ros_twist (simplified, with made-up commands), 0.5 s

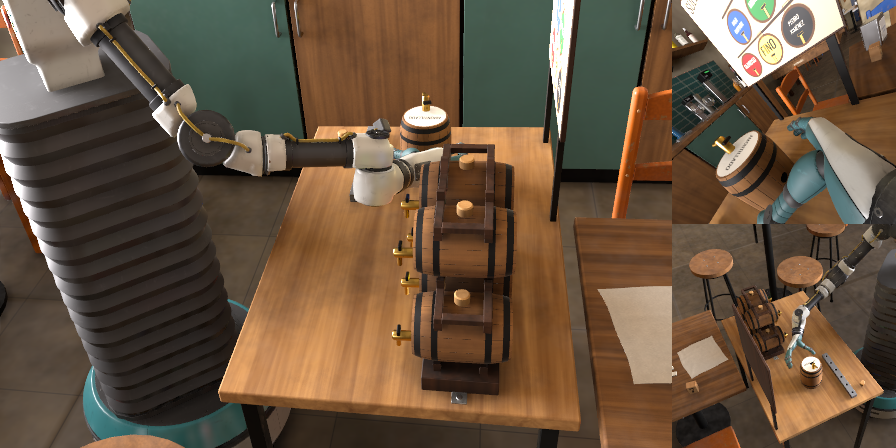R 573 -358 109, 48 81 -33, 86 -51 0, 96, tips 15 -22 118, 21 115 119, 4 116 120, -13 117 116, -28 112 97. Base. Camera -124 -1453 918, 31 73 -60, 88 -46 -10

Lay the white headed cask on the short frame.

twist: {linear: {x: 0.054, y: 0.092, z: -0.038}, angular: {x: 0.00, y: 0.00, z: 0.01}}
gripper: {position: 0.096}
thumb: {thumb_x: 0.000, thumb_y: 0.000, thumb_z: 0.000}
index: {index_x: 0.000, index_y: 0.000, index_z: 0.000}
middle: {middle_x: 0.000, middle_y: 0.000, middle_z: 0.000}
ring: {ring_x: 0.000, ring_y: 0.000, ring_z: 0.000}
little: {little_x: 0.000, little_y: 0.000, little_z: 0.000}
cmd_vel: {linear: {x: 0.000, y: 0.000}, angular: {z: 0.000}}
